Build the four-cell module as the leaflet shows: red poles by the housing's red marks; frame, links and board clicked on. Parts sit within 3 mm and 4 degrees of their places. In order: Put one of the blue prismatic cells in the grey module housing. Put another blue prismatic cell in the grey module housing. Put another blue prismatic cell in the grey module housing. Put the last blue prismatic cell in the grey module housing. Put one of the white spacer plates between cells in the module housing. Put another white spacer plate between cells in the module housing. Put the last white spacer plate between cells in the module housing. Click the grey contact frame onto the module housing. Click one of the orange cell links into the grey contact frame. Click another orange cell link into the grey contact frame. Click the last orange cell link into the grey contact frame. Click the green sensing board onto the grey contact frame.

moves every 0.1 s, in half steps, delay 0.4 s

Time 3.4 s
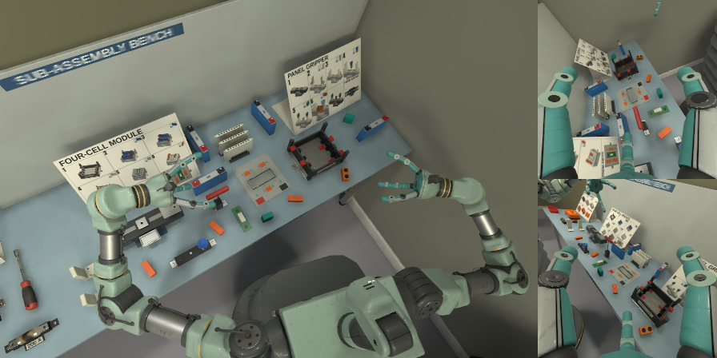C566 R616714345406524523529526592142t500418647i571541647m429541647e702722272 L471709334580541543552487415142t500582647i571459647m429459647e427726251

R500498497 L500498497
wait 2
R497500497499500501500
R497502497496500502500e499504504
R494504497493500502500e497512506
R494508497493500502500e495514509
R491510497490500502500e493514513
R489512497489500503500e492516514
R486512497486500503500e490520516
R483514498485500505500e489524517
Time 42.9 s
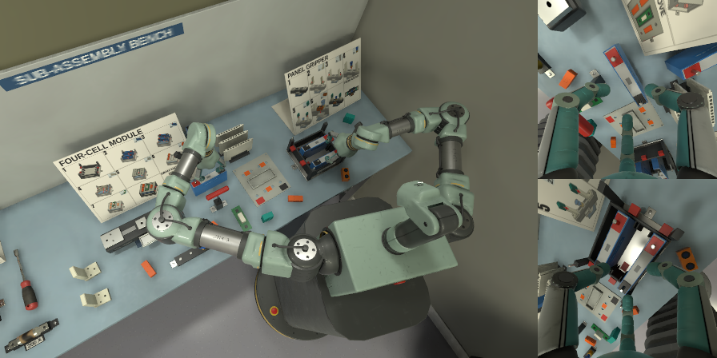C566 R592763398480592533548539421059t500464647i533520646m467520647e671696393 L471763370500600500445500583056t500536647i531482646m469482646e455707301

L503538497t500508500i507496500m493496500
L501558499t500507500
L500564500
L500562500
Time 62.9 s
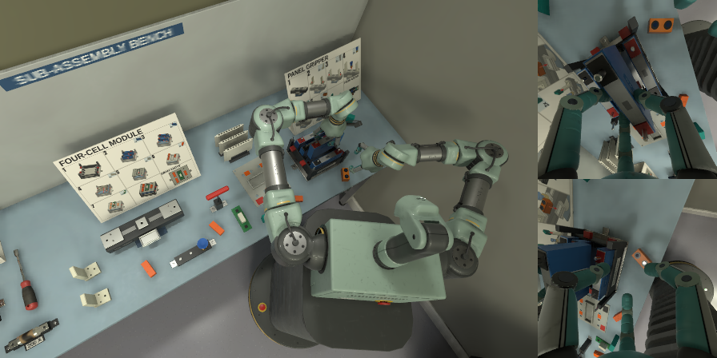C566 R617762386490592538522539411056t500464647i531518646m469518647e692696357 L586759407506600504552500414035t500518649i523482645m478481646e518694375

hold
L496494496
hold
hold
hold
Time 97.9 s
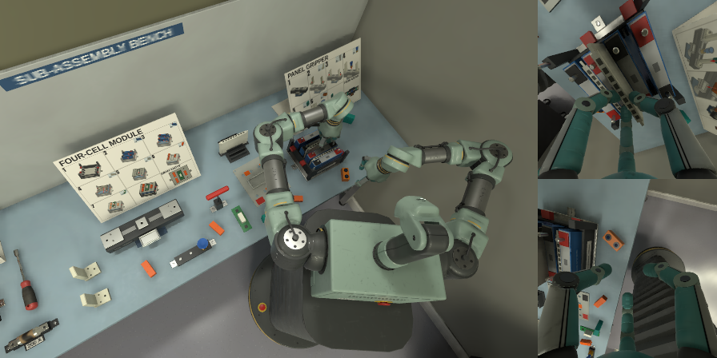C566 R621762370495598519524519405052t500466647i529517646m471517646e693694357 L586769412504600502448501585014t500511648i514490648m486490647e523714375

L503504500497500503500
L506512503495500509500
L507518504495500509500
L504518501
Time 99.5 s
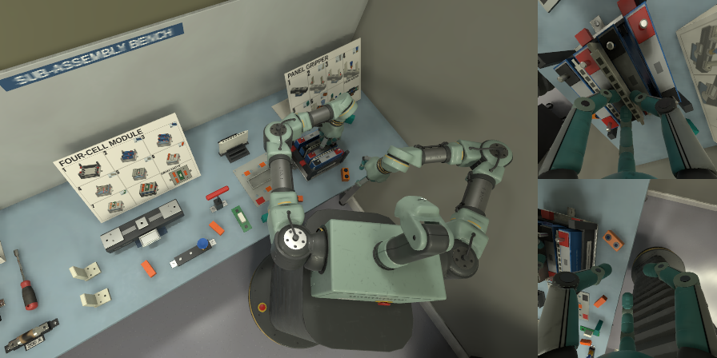C566 R621762370495598518524519405052t500466647i529517646m471517646e693694357 L588774414498600498447501585016t500513649i515489648m486489647e530714376

L350462495561500486500t500511499i507498499m492498499e310522435
L343474494558500492500i503500499m496500499e321526420
L340482494548500499500t500502499m501502499
L340488496530500506500m502502500
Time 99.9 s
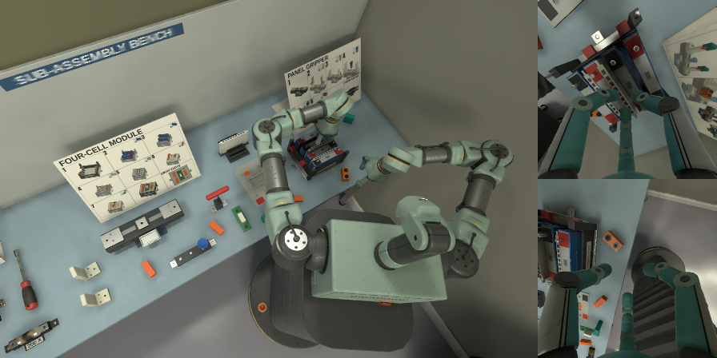C566 R622762370495598518524519405052t500466647i529517646m471517646e693694357 L579764414501600508447494585023t500516648i518487648m482487647e520709375

L339494501514498514500
L339500504496498516500
L337504505481498515500i500501500
L342510506459498508500
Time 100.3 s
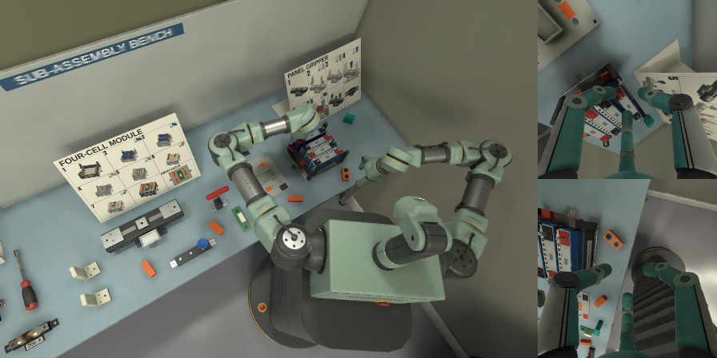C566 R621762370495598519524519405052t500466647i529517646m471517646e693694357 L551760415505592539447469579036t500525647i522486647m477486646e489712363

L345518506442498503500
L356526506440500496500
L367540506449500493500
L400544504466500492500
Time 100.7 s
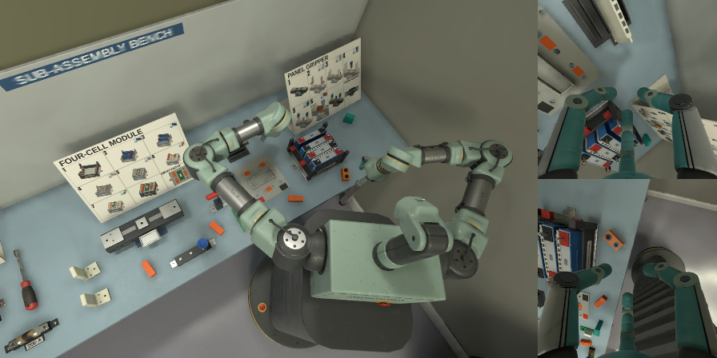C566 R621762370495598519524519405052t500466647i529517646m471517646e693694357 L523760416497593536449467580035t500525646i522487647m478487647e472710350

L439544500482500496500
L473532496
hold
hold
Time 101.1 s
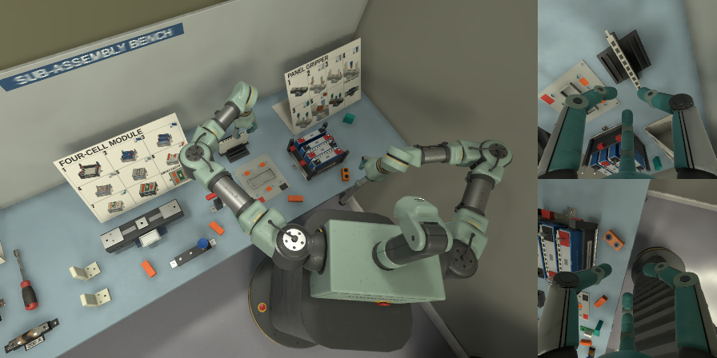C566 R621762370496598519524519405052t500466647i529517646m471517646e693694357 L498767416499600504448496585035t500525646i522488647m478487647e470706349

hold
hold
hold
hold
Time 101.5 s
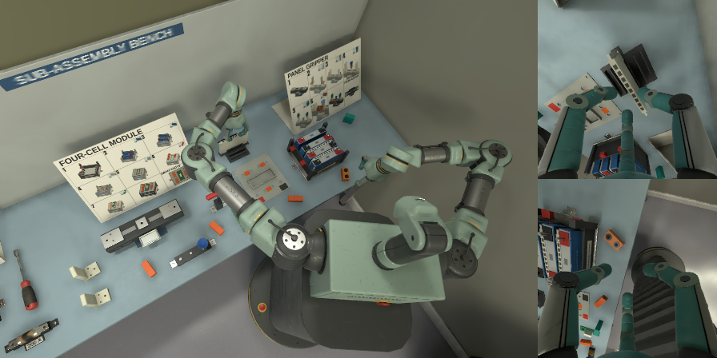C566 R621762370496598519524519405052t500466647i529517646m471517646e693694357 L493772416501600499448502586035t500525646i522488647m478487647e471708349

L504496498
hold
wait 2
L503498497
L504516498
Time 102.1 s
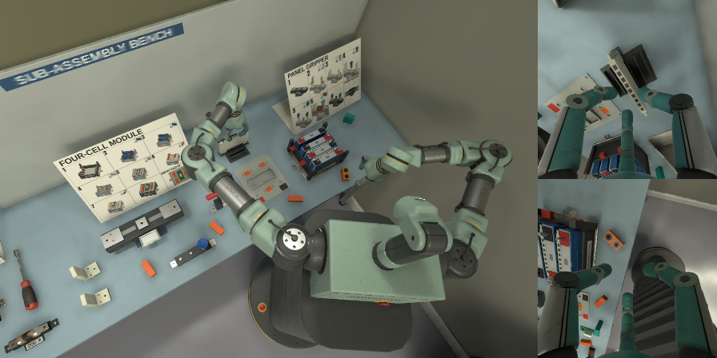C566 R621762370496598518524519405052t500466647i529517646m471517646e693694357 L493772416500600499448501586035t500525646i522488647m478487647e471708349

L506534497
L506544497
L503540497
L503524497
hold
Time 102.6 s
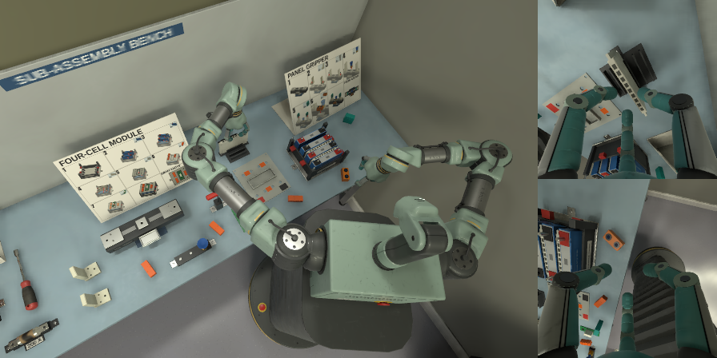C566 R621762370496598519524519405052t500466647i529517646m471517646e693694357 L493774416500600499448501586035t500525646i522488647m478487647e471708350

hold
hold
Lt500492500i491505500m509505500
Lt500489502
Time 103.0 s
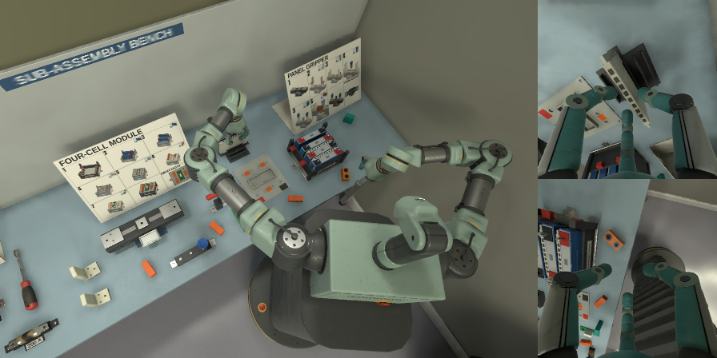C566 R621762370496598518524519405052t500466647i529517646m471517646e693694357 L493780416500600499448501585035t500525646i522488647m478487647e472712350

Lt500488502
Lt500489500
Lt500487497
Lt500482494i497503498m503503499
Lt500479491i495506497m504506498
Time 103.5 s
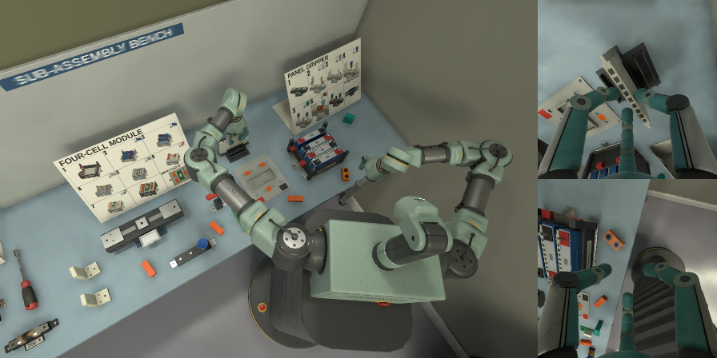C566 R621762370495598519524519405052t500466647i529517646m471517646e693694357 L493780416500600499448501586023t500519647i517490647m483490647e472712350

Lt500478489i495510495m505510497
Lt500479486i494515493m505515495
Li494519492m506520493
hold
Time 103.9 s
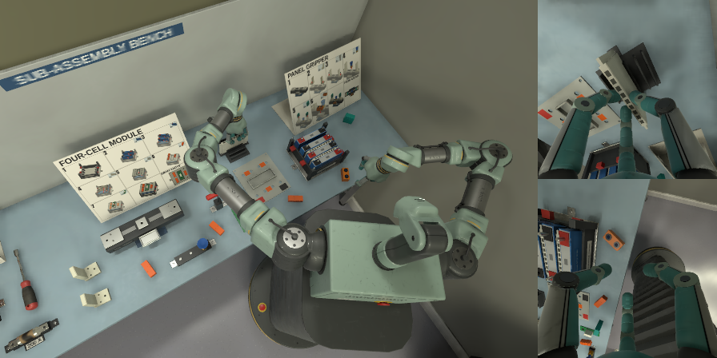C566 R621762370496598519524519405052t500466647i529517646m471517646e693694357 L493780416500600499448501586016t500511649i515489648m486489648e472712350

hold
hold
L501482499
L501466499
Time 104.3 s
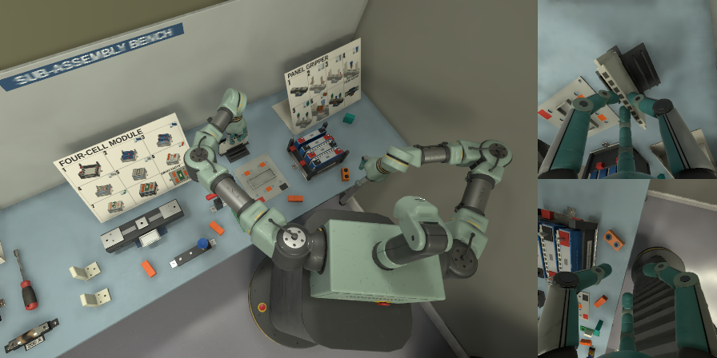C566 R621762370496598518524519405052t500466647i529517646m471517646e693694357 L493780416500600499448501586015t500509648i514488647m486488648e472712350

L501440499
L504420496
L514406497504500501500
L531400496510500501500
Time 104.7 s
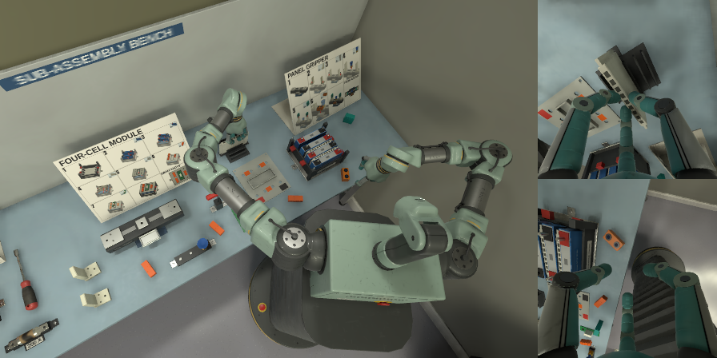C566 R621762370496598518524519405052t500466647i529517646m471517646e693694357 L493780416500600499448501586014t500510648i514489647m486489647e472712350

L566404497526500505500
L603414496541500509500
L633426494555500509500
L646438495560500504500
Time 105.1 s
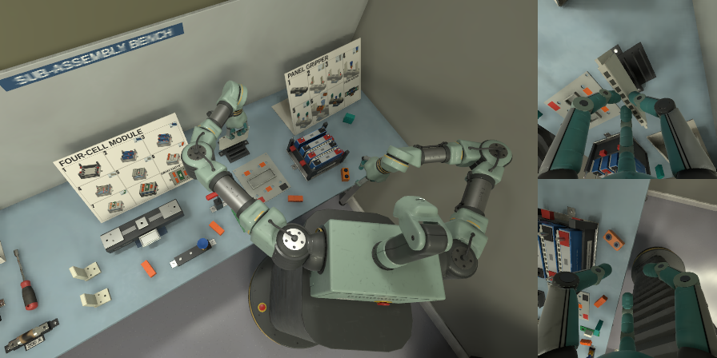C566 R621762370496598518524519405052t500466647i529517646m471517646e693694357 L494769416500600500448501586014t500511648i514490646m486490647e470706350

L651448495549500497500
L653456499532502489500
L654462501512502487500
L654466504495502485500
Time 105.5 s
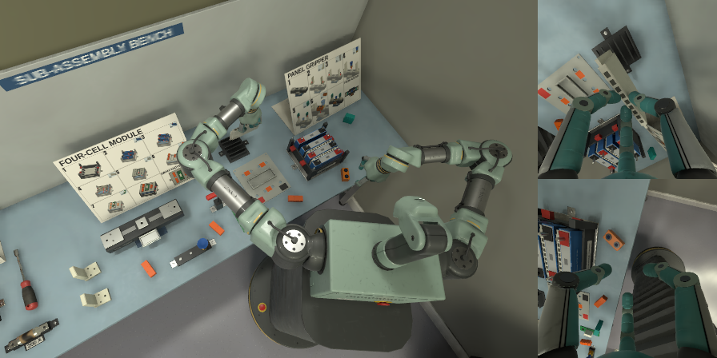C566 R621762370496598518524519405052t500466647i529517646m471517646e693694357 L508754417496598520449481584014t500511648i514490646m486490647e469702348

L656470505473502488500
L657478506455504490500
L657488506445504494500
L650502505448502497500
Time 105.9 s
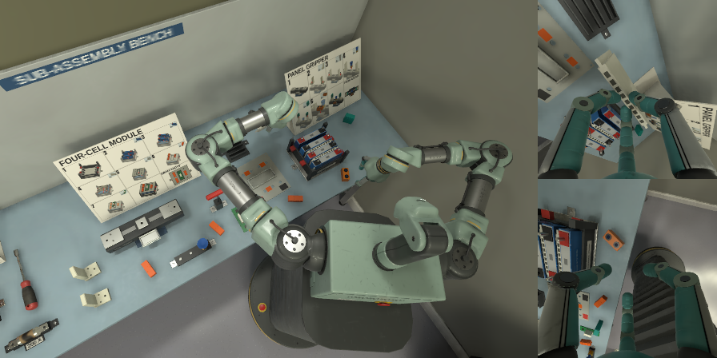C566 R621762370496598519524519405052t500466647i529517646m471517646e693694357 L534746418499591542448464577014t500511648i514490646m486490647e476702355

L619520503462502499500
L583534500479500499500
L541536498
L514528497
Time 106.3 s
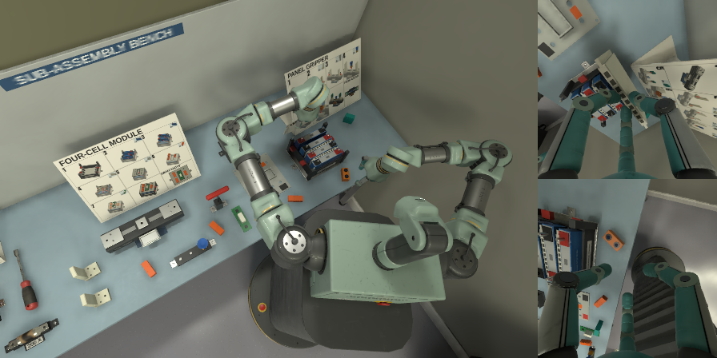C566 R621762370496598518524519405052t500466647i529517646m471517646e693694357 L561743419506598521447485584014t500511648i514490646m486490647e499698370

L500514497
hold
hold
hold
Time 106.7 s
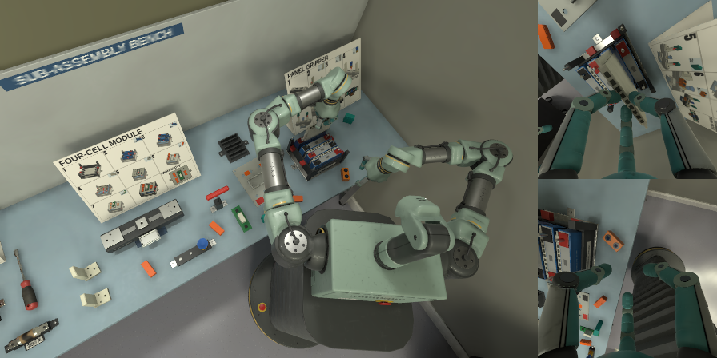C566 R621762370495598518524519405052t500466647i529517646m471517646e693694357 L578748419506600503448500585014t500511648i514490646m486490647e518698376

hold
hold
hold
L496496496
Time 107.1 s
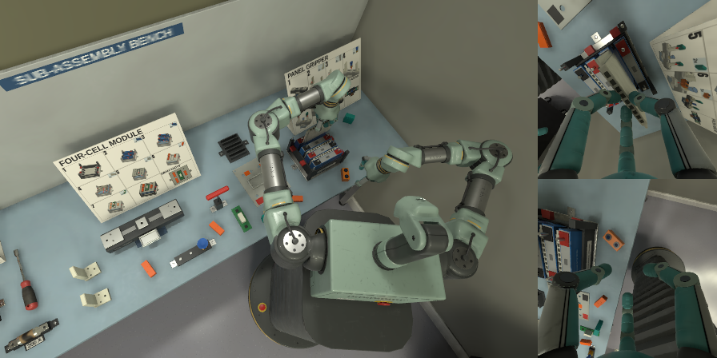C566 R621762370495598519524519405052t500466647i529517646m471517646e693694357 L578750419506600504448500585014t500511648i514490646m486490647e518700376

hold
hold
hold
L499508499501502499500
L497520500503502497500
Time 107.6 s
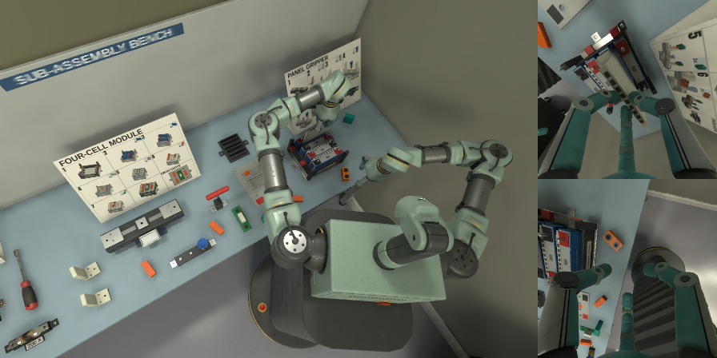C566 R621762370495598519524519405052t500466647i529517646m471517646e693694357 L578750419506600504448500585014t500511648i514490646m486490647e518700376

L497528500501502496500
L499528499
L499528499
L499528499501500499500
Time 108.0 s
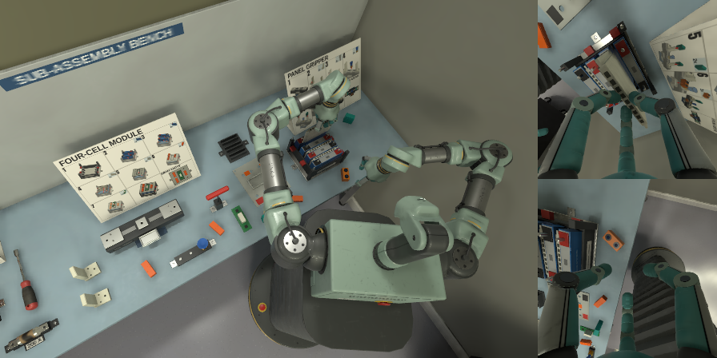C566 R621762370495598519524519405052t500466647i529517646m471517646e693694357 L578751419506600504448500585014t500511648i514490646m486490647e517700375

L499534499
L500540497503500497500
L498540496
L498536496
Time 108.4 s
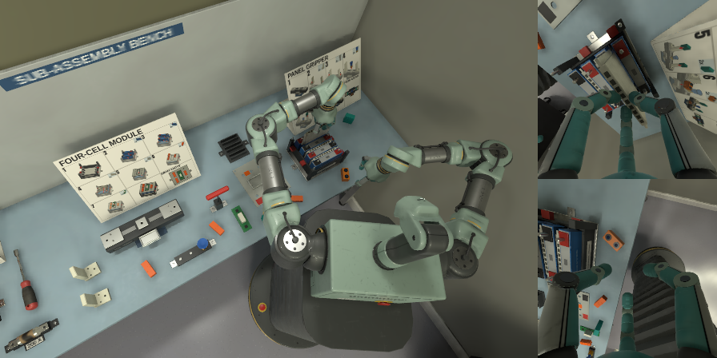C566 R621762370495598518524519405052t500466647i529517646m471517646e693694357 L578757419508600505449500586014t500511648i514490646m486490647e516705375

L496526496
L496518496
L493512493
L493508493
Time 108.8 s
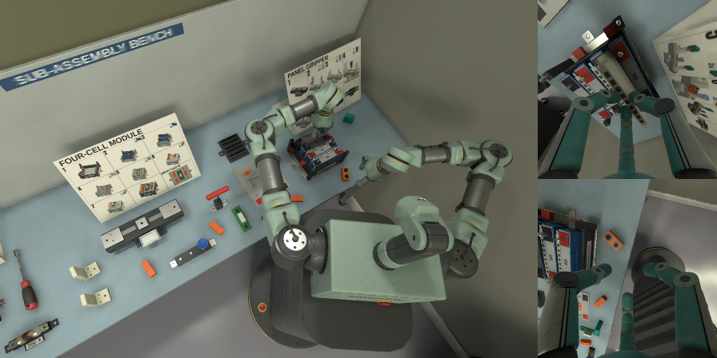C566 R621762370495598519524519405052t500466647i529517646m471517646e693694357 L578763419509599505449500586014t500511648i514490646m486490647e515709374

L494508494
L498510496499500501500
L506514500496500504500
L509516503495500509500
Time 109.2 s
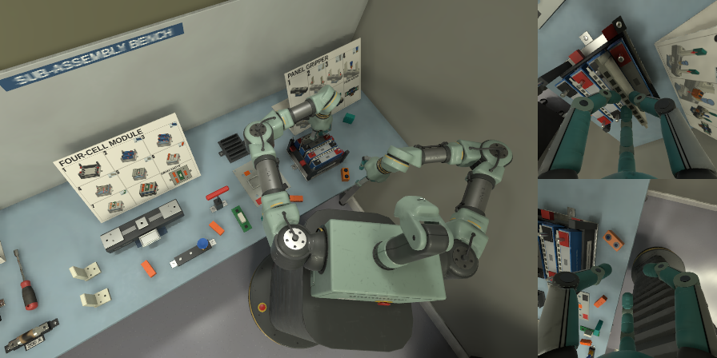C566 R621762370495598519524519405052t500466647i529517646m471517646e693694357 L577767419510599506449500586014t500511648i514490646m486490647e514712374

L511520505495500511500
L510522504495500511500
L507526501
L504524498
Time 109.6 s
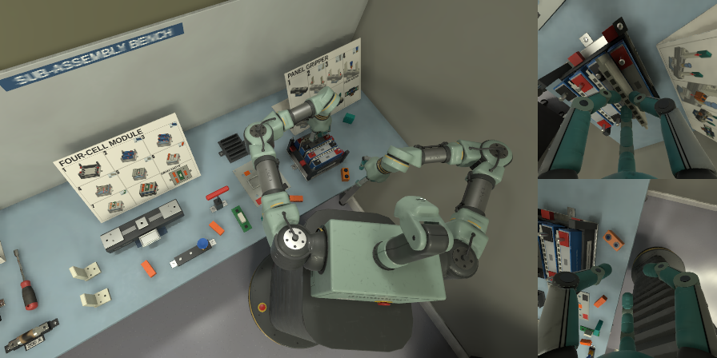C566 R621762370495598519524519405052t500466647i529517646m471517646e693694357 L577769419508600504449501586014t500511648i514490646m486490647e515713374

L500516497
hold
hold
hold
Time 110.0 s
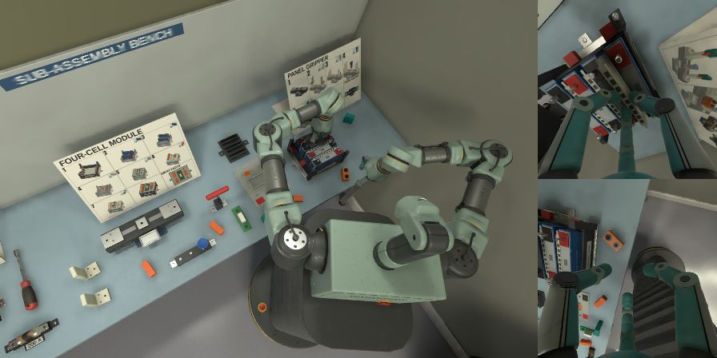C566 R621762370495598518524519405052t500466647i529517646m471517646e693694357 L579774420503600501449500586014t500511648i514490646m486490647e521713375

L499494499t500498499i499502501m500502500
L499488499t500499500i500501500m500501500
L497472497500502500500t500501500i501500500m499500500
L496454496500506500500t500501499i502499499m498499500
L484428485506522500500t500502499i503499500m497499500
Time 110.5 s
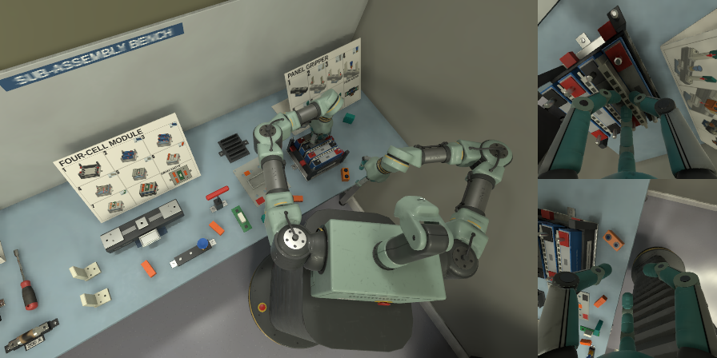C566 R621762370495598519524519405052t500466647i529517646m471517646e693694357 L579775420503600501449500586014t500511648i514490646m486490647e522715375

L468412475511540500500t500503499i504498500m496498500e449454495
L450418463520560500500t500515498i512495500m490495499
L438436455527574504500t500521499i518492500m484492499
L435462452533584506500t500525499i523489500m479489499
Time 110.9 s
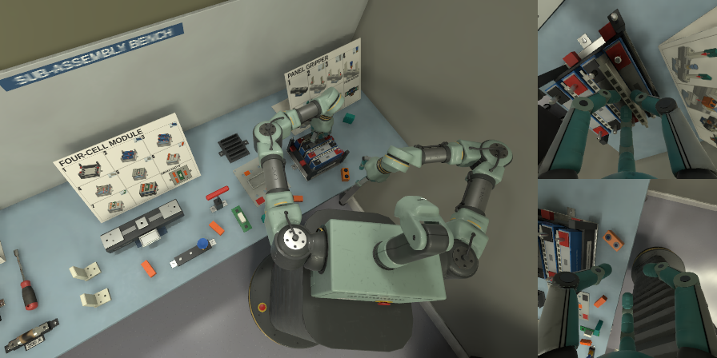C566 R621762370495598518524519405052t500466647i529517646m471517646e693694357 L579772420502600501450500586018t500514649i515489647m485489648e521712375

L438478452534586511500i516492500m485493500
L441490455534586516500i507496500m492497500
L445494456533586520500i500500499
L447500457530586526500i498501500
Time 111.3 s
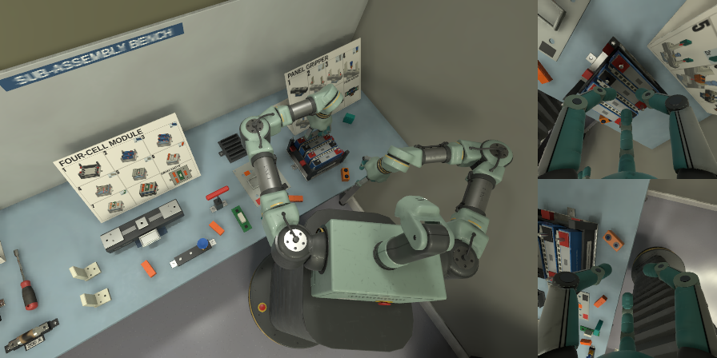C566 R621762370495598519524519405052t500466647i529517646m471517646e693694357 L572759415504599511478490597039t500526647i524485647m477485647e509705373

L448504459526586531500
L448508462521586533500
L448512462515586536500
L450514463507586539500
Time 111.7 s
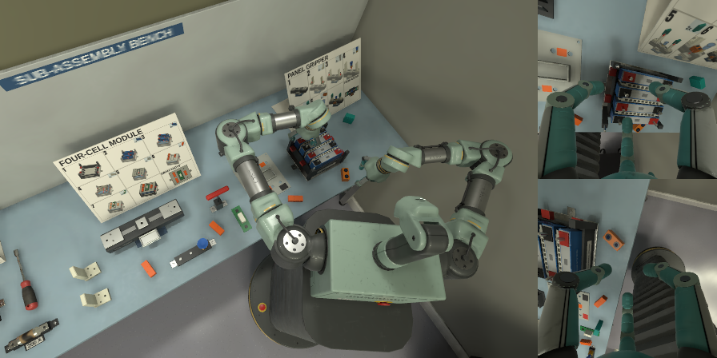C566 R621762370495598518524519405052t500466647i529517646m471517646e693694357 L561756408506596529530471591071t500543647i539477647m463479647e492701366

L450518463499586541500
L451520464492586540500
L451522464485586539500
L450526466480586536500
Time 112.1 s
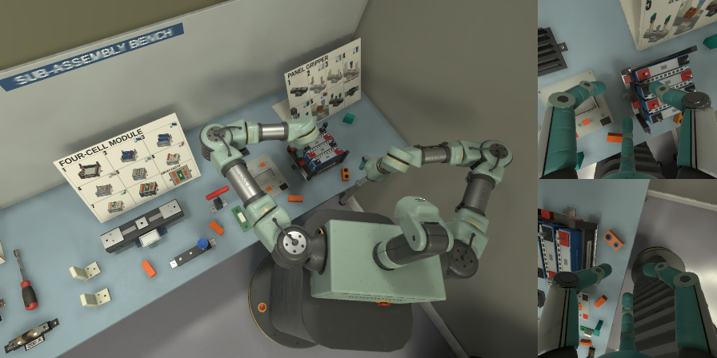C566 R621762370495598518524519405052t500466647i529517646m471517646e693694357 L552758402506592539575470559070t500543647i537478647m463479647e482698360

L450528466475588532500
L447534466471588525500
L447542463467588521500
L443556462466588515500
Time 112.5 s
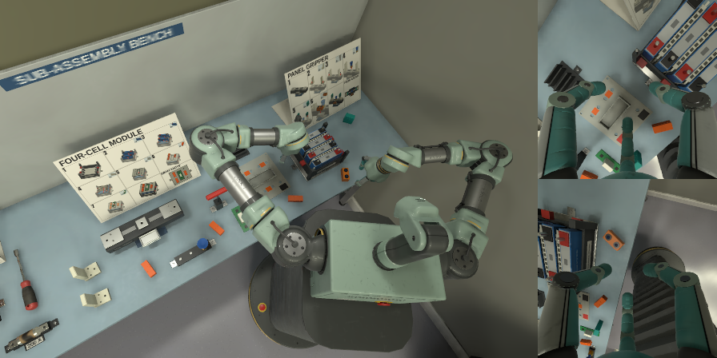C566 R621762370495598518524519405052t500466647i529517646m471517646e693694357 L544762396503594534599492513070t500543647i537478647m463479647e476693355

L441572460468586511500
L447590463475578506500
L455600468483564503500
L471586478493544502500
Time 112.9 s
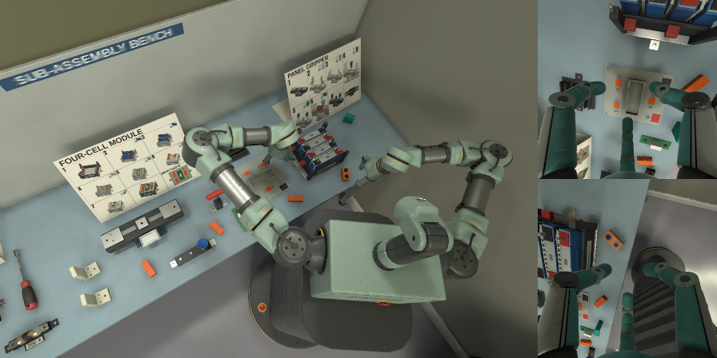C566 R621762370495598519524519405052t500466647i529517646m471517646e693694357 L534768390501598517592506461070t500543647i537478647m463479647e472691351

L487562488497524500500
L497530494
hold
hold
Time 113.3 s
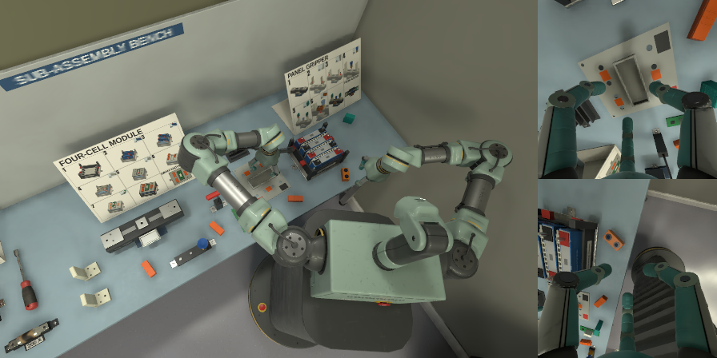C566 R621762370495598519524519405052t500466647i529517646m471517646e693694357 L525783384500600501564501423070t500543647i537478647m463479647e470695349

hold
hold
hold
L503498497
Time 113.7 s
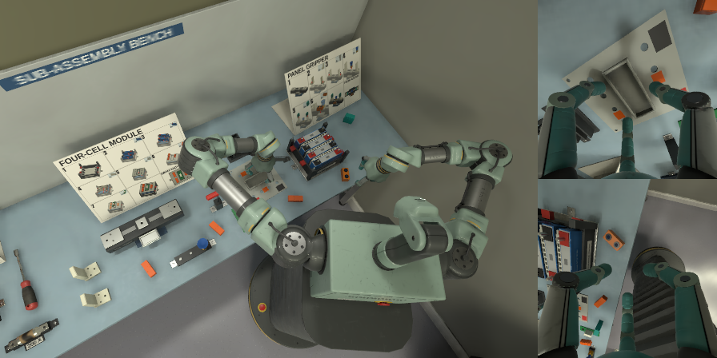C566 R621762370495598518524519405052t500466647i529517646m471517646e693694357 L523791382500600499556499417070t500543647i537478647m463479647e470699349

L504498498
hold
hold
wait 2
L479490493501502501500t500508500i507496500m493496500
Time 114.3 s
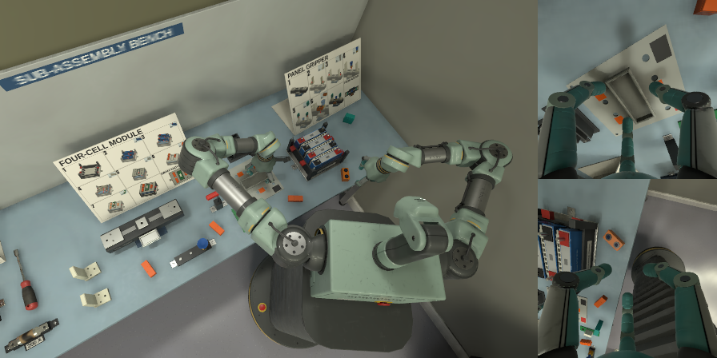C566 R621762370495598519524519405052t500466647i529517646m471517646e693694357 L523791382500600500556500417070t500543647i537478647m463479647e470699349

L459486488t500515500i513493500m487492500
L454490487
L467502488
L483506492500502500500
hold
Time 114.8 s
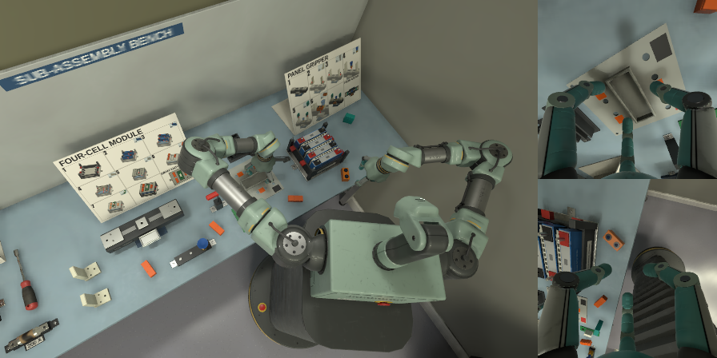C566 R621762370495598518524519405052t500466647i529517646m471517646e693694357 L522790382500600500555500417076t500547647i540477647m460477647e470699349

hold
hold
hold
L503518500
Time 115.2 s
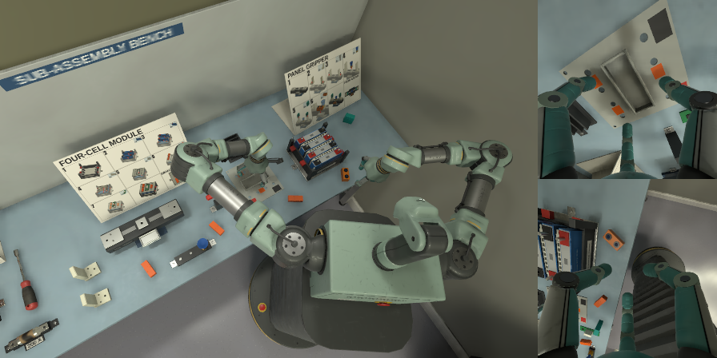C566 R621762370496598519524519405052t500466647i529517646m471517646e693694357 L516791381500600500555500416099t500558647i550472647m450471647e465699344

L503538500
L503550500
L501544499
L501528499
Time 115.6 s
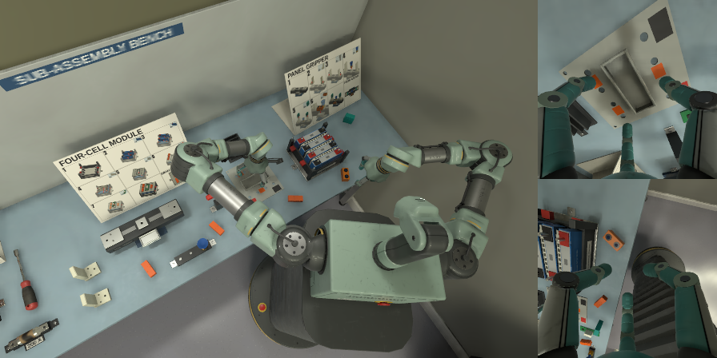C566 R621762370495598518524519405052t500466647i529517646m471517646e693694357 L516791381500600500554500416099t500558647i550471647m450471647e465699344

hold
hold
hold
hold
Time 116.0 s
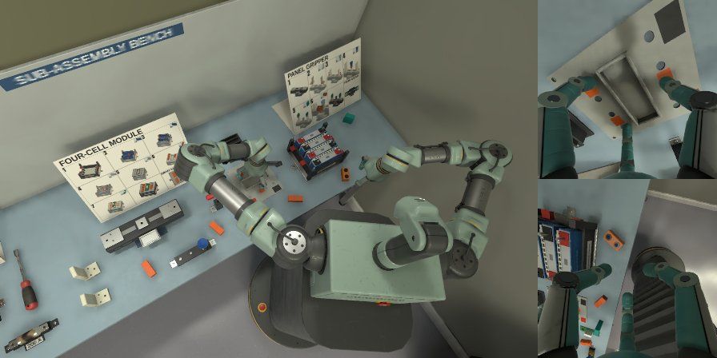C566 R621762370495598518524519405052t500466647i529517646m471517646e693694357 L516799381500600500554500416099t500558647i550471647m450471647e467703346

Lt500487500i491505500m509505500
Lt500475500i483510500m517510500
Lt500476500i482510499m519511499
Li482510497m518511497
Lt500488499i482511496m518511496
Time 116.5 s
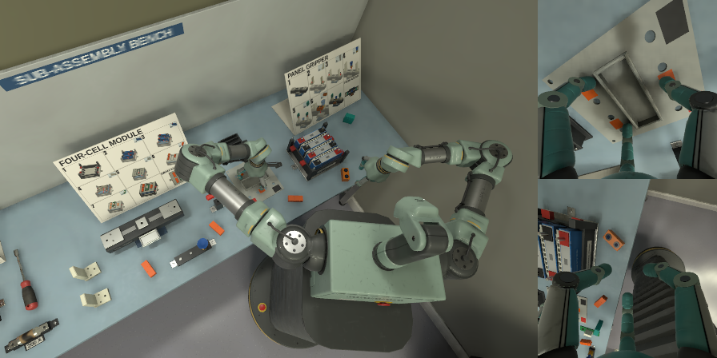C566 R621762370495598519524519405052t500466647i529517646m471517646e693694357 L516800381500600500554500416099t500558647i550471647m450471647e467704346

Lt500482496i484512495m516512495
Lt500475493i487514496m514514496
Lt500471490i490516497m510516496
hold
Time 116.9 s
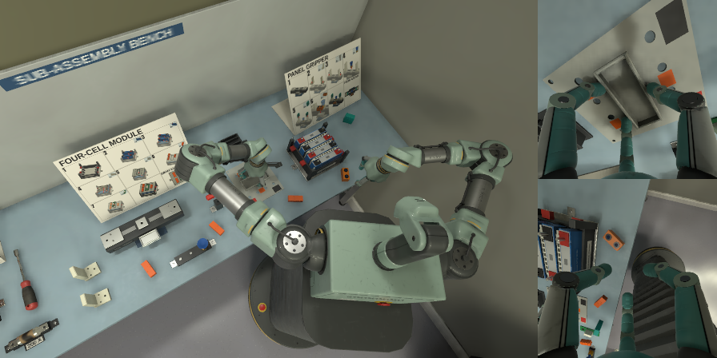C566 R621762370495598519524519405052t500466647i529517646m471517646e693694357 L516800381500600500554500416062t500539648i532478646m468479646e467704346

hold
L501484499t500492498i504503500m496503501
L504466498500498500500t500487497i506505500m494505501
L516430504500490500500t500481495i509508500m492508501
L530400509500482500500t500476492i509512499m492511500
